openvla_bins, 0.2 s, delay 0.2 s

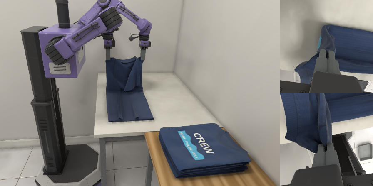R -210 -234 1311, -6 90 44, 15 44 -88, 5. L 19 -240 1352, -5 90 44, 15 44 -89, 4. Base. Camera 638, 6 -90 -44

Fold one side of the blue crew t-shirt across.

130 141 116 128 128 128 18 130 140 115 128 128 128 0 128 128 128
